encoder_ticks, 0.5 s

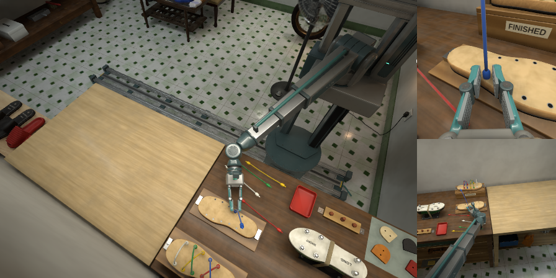R joints 21 72 116 116 85 -51 79, 850 -114 53, 81 52 -26, 54 -84 0, 18. Torso joints 638. Base. Camera 1109 -62 947, -45 -31 -84, -55 84 -1
2284,2867,116,116,3010,1465,2945,18,638,0,0,2048

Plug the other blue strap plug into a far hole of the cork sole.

2348,2891,134,134,3050,1218,2525,42,638,0,0,2048
